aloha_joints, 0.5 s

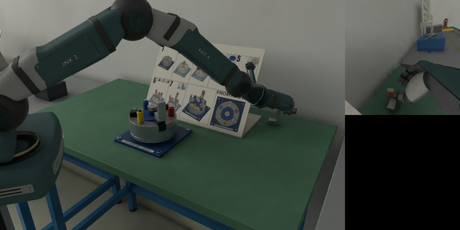R joints -8 57 74 -7 67, 840 148 84, 46 63 -63, 77 -64 -7, 26, tips 15 26 125, 24 67 125, 6 68 125. Torso joints 626. Base. Camera 282 -649 505, 21 88 -43, 97 -24 -3
[-0.140, 0.989, 1.292, -0.130, 1.177, 0.27, 0.015, 0.026, 0.125, 0.024, 0.067, 0.125, 0.006, 0.068, 0.125, 0.626, 0.000, 0.000, 0.000]

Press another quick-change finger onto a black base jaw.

[-0.148, 1.018, 1.261, -0.131, 1.177, 0.27, 0.015, 0.026, 0.124, 0.023, 0.067, 0.125, 0.006, 0.068, 0.125, 0.626, 0.000, 0.000, 0.000]
